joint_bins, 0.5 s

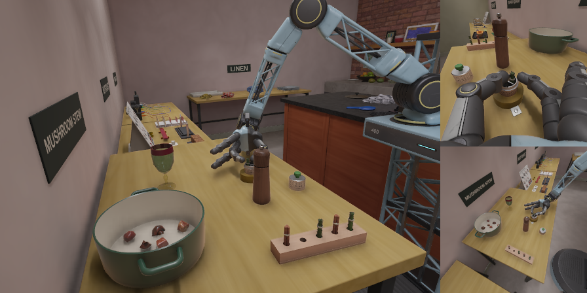R joints 19 50 -10 108 84 89 -67, 707 -19 68, 33 93 -18, 94 -34 -4, 15, tips 0 -21 176, 30 108 170, 0 17 178, -30 114 166. Torso joints 498. Camera 960 740 384, -20 -93 -32, -97 23 -5

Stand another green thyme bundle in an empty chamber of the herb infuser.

128 123 128 129 127 128 131 25 128 129 128 128 131 126 128 128 128 128 133 124 128
